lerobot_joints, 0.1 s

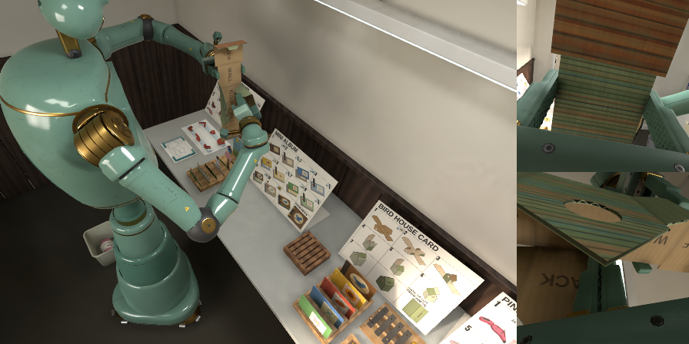R joints 32 37 -32 106 -66 49 -19, 452 -64 1394, 19 97 13, -50 -1 86, 1. L joints 85 42 -94 102 13 40 50, 440 -9 1464, 0 -98 18, -100 0 -3, 81. Torso joints 607. Base. Camera 59 -878 1981, 36 59 -72, 89 -46 6
{"right_j1.pos": 32.3, "right_j2.pos": 37.1, "right_j3.pos": -32.0, "right_j4.pos": 106.1, "right_j5.pos": -65.6, "right_j6.pos": 48.6, "right_j7.pos": -18.9, "right_grip.pos": 1, "left_j1.pos": 84.8, "left_j2.pos": 42.0, "left_j3.pos": -93.6, "left_j4.pos": 101.8, "left_j5.pos": 12.9, "left_j6.pos": 39.5, "left_j7.pos": 50.5, "left_grip.pos": 73, "t1.pos": 607.1, "forward.pos": 0.0, "left.pos": 0.0, "turn_left.pos": 0.0}

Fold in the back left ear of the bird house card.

{"right_j1.pos": 39.9, "right_j2.pos": 44.6, "right_j3.pos": -39.8, "right_j4.pos": 111.3, "right_j5.pos": -66.7, "right_j6.pos": 40.6, "right_j7.pos": 18.1, "right_grip.pos": 0, "left_j1.pos": 84.8, "left_j2.pos": 42.0, "left_j3.pos": -93.8, "left_j4.pos": 101.9, "left_j5.pos": 13.0, "left_j6.pos": 39.4, "left_j7.pos": 50.8, "left_grip.pos": 64, "t1.pos": 607.1, "forward.pos": -0.1, "left.pos": 0.0, "turn_left.pos": 0.0}
